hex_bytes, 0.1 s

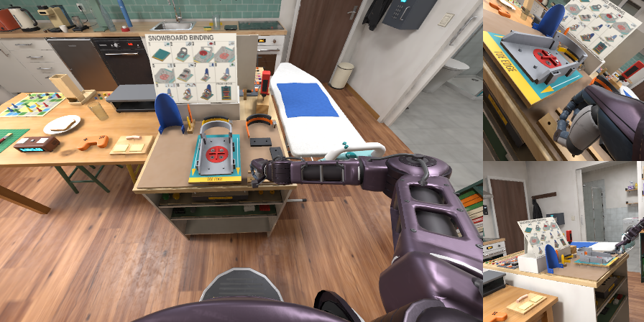R 49 533 366, -14 99 7, -34 -11 93, 0, tips 15 31 90, 16 44 92, 5 37 57, -8 35 51, -18 34 46. Base. Head 0 50. Camera 572, 0 77 64, 100 0 0

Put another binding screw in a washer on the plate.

7E37FA7EE7BE7A7772FFF800800800800800800800800800800800800800800800800800800800800
